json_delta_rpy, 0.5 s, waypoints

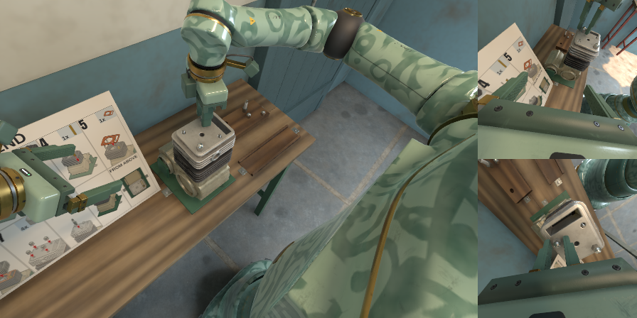R 472 -63 1011, 0 0 -100, -93 37 0, 23. L 490 185 1023, 15 -80 -58, -98 -19 1, 110. Base. Camera 177 209 1457, 30 -47 -83, -69 -71 15

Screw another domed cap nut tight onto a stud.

{"right": {"position": {"x": 0.1, "y": 0.0, "z": -0.3}, "rotation": {"roll": 0.0, "pitch": 0.1, "yaw": 64.6}}, "left": {"position": {"x": 0.0, "y": 0.0, "z": 0.3}}, "base": {"forward": 0.0, "left": 0.1, "turn_left": 0.0}}
